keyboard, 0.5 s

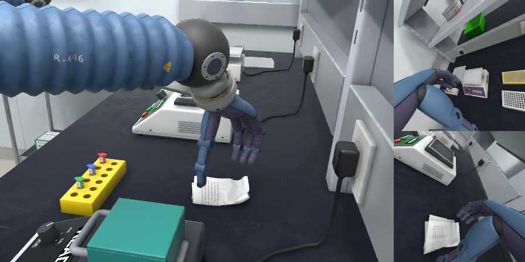R 51 309 555, -1 100 0, 63 0 77, 95, tips 15 -13 141, 23 96 142, 6 97 142, -10 97 137. L -122 -2 1250, 0 100 0, -82 0 -57, 116, tips 15 27 139, 23 -111 142, 6 -111 142, -10 -112 137. Camera 373, 1 40 92, 100 -2 0

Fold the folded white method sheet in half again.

R> s2 e20
